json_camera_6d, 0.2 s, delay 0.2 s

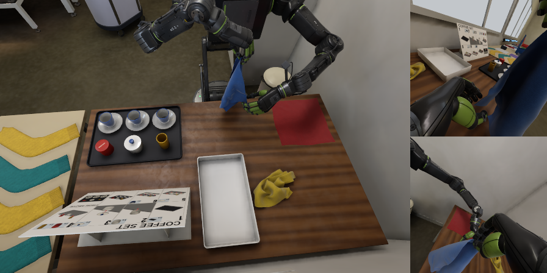R 132 -289 672, 21 45 87, 97 1 -24, 0, tips 16 43 123, 21 55 126, 4 52 124, -12 49 122, -28 51 109. L 186 -160 827, -69 -8 72, 50 -78 39, 29, tips 15 -26 124, 21 -70 125, 4 -69 125, -13 -70 121, -28 -72 110. Base. Camera 802, 1 -44 -90
{"right": {"position": [0.132, -0.289, 0.672], "rotation": [0.112, -0.891, 0.440, 0.972, 0.006, -0.237], "gripper": 0.000, "thumb": [0.016, 0.043, 0.123], "index": [0.021, 0.055, 0.126], "middle": [0.004, 0.052, 0.124], "ring": [-0.012, 0.049, 0.122], "little": [-0.028, 0.051, 0.109]}, "left": {"position": [0.186, -0.160, 0.827], "rotation": [-0.530, -0.622, -0.576, 0.496, -0.778, 0.385], "gripper": 0.029, "thumb": [0.015, -0.026, 0.124], "index": [0.021, -0.070, 0.125], "middle": [0.004, -0.069, 0.125], "ring": [-0.013, -0.070, 0.121], "little": [-0.028, -0.072, 0.110]}, "base": [0.000, 0.000, 0.000]}

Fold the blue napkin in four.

{"right": {"position": [0.132, -0.289, 0.672], "rotation": [0.112, -0.891, 0.440, 0.972, 0.006, -0.236], "gripper": 0.000, "thumb": [0.017, 0.058, 0.117], "index": [0.020, 0.043, 0.121], "middle": [0.004, 0.049, 0.123], "ring": [-0.012, 0.049, 0.122], "little": [-0.028, 0.051, 0.109]}, "left": {"position": [0.184, -0.161, 0.828], "rotation": [-0.529, -0.622, -0.577, 0.496, -0.778, 0.385], "gripper": 0.026, "thumb": [0.015, -0.029, 0.123], "index": [0.021, -0.067, 0.125], "middle": [0.004, -0.068, 0.125], "ring": [-0.013, -0.069, 0.121], "little": [-0.028, -0.070, 0.110]}, "base": [0.000, 0.000, 0.000]}
